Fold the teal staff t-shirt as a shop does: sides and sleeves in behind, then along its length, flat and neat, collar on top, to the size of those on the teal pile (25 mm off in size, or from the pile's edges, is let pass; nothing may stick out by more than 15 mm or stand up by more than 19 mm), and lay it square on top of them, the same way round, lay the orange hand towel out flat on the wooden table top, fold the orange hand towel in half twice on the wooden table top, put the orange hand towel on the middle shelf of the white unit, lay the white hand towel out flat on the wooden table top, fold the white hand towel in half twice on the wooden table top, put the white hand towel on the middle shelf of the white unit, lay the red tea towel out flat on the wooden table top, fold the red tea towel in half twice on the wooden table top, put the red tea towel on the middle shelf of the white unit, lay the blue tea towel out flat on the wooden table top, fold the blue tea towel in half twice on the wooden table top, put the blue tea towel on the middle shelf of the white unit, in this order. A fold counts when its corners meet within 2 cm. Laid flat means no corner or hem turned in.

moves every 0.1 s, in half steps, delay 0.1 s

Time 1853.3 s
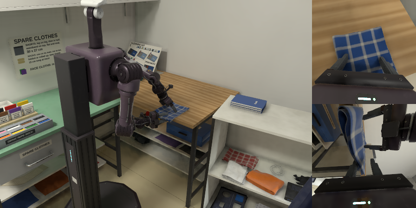C525 R529713644588504548503400502039e467677544 L540712674549583527548500412096e443616675

R493492493
R493492493501500499497
R495492494
R496494496
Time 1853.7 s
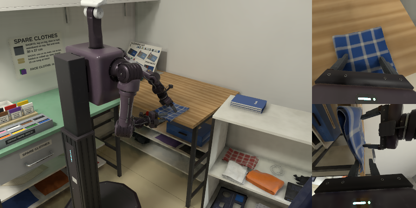C525 R528712643588503548503400501030e467677542 L540712674549583527548500412096e443616675

hold
hold
hold
R497504500500500500484
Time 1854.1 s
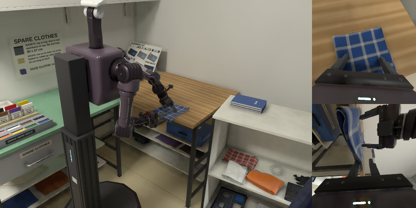C525 R528711642588503548503400501030e467677542 L540712674549583527548500412096e443616675

R497512500500500500470
R499512499
R500508500
hold
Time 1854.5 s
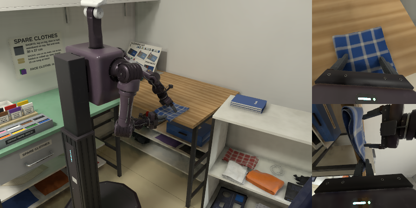C525 R528714642588503548503400501004e466677543 L540712674549583527548500412096e443616675

hold
R499498499
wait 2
L497492500e506490498
L497484500e501488501
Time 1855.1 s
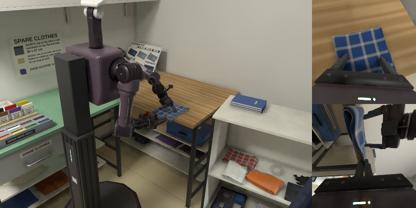C525 R528714642588503548503400501004e466677543 L539712674549583527548500412095e444615675

L500476500e500488503
L500470500500500500497
L497466503500498500500
R499496499499500501500 L491466505500496500490
